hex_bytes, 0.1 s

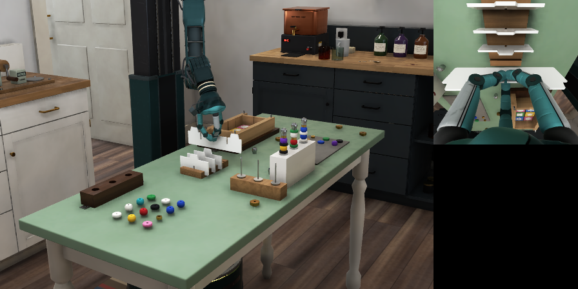R -23 541 1794, 6 100 7, -39 -4 92, 0, tips 0 -6 151, 6 4 152, -10 6 153. Base. Camera 644, -1 30 95, 100 2 0

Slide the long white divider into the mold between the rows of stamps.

7FE8007ED800800800EDE800800800800800800800800800800800800
